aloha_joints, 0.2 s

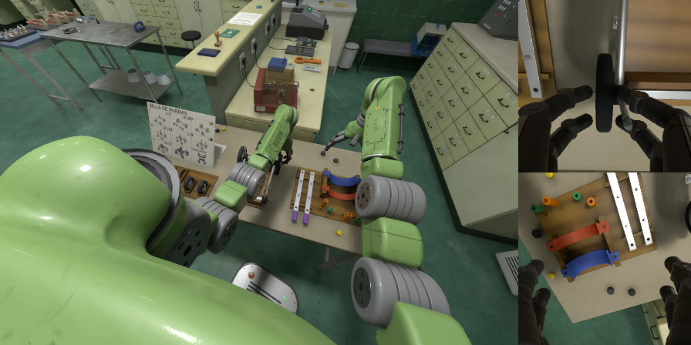R joints -16 49 38 23 125 141 56, 657 -34 270, -1 0 -100, 8 100 0, 126, tips 18 -74 147, 18 74 147, -18 74 147, -18 -74 147. L joints 3 24 38 40 135 128 55, 622 224 116, 0 0 -100, -24 97 0, 26, tips 19 21 146, 18 -21 146, -18 -21 146, -18 21 146. Torso joints 784. Base. Head 30 55. Camera 98 37 791, 49 29 -83, 50 -86 0
[0.048, 0.414, 0.667, 0.700, 2.348, 2.229, 0.967, 0.21, 0.019, 0.021, 0.146, 0.018, -0.021, 0.146, -0.018, -0.021, 0.146, -0.018, 0.021, 0.146, -0.276, 0.849, 0.658, 0.403, 2.185, 2.465, 0.973, 1.00, 0.018, -0.074, 0.147, 0.018, 0.074, 0.147, -0.018, 0.074, 0.147, -0.018, -0.074, 0.147, 0.784, 0.000, 0.000, 0.000, 0.528, 0.968]

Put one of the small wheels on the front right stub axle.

[0.047, 0.412, 0.676, 0.700, 2.341, 2.240, 0.961, 0.21, 0.019, 0.021, 0.146, 0.018, -0.021, 0.146, -0.018, -0.022, 0.146, -0.018, 0.022, 0.146, -0.276, 0.848, 0.658, 0.403, 2.185, 2.465, 0.973, 1.00, 0.018, -0.074, 0.147, 0.018, 0.074, 0.147, -0.018, 0.074, 0.147, -0.018, -0.074, 0.147, 0.784, 0.000, 0.000, 0.000, 0.528, 0.968]
